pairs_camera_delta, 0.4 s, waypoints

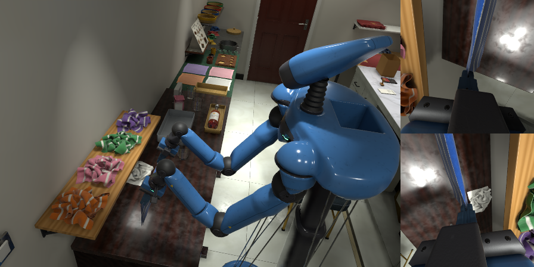R -200 133 1514, -48 68 56, -86 -48 -16, 2. L -238 286 1290, -48 68 56, 86 48 15, 2. Base. Camera 1247, 7 -82 -57

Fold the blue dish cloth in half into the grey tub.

R: position x=+1 y=-1 z=+0 rotation rx=+0.0 ry=+0.0 rz=+0.1 grip=-2 | L: position x=+0 y=+1 z=+0 rotation rx=+0.0 ry=-0.1 rz=+0.1 grip=-2 | base forward=+2 left=-13 turn_left=-0.2
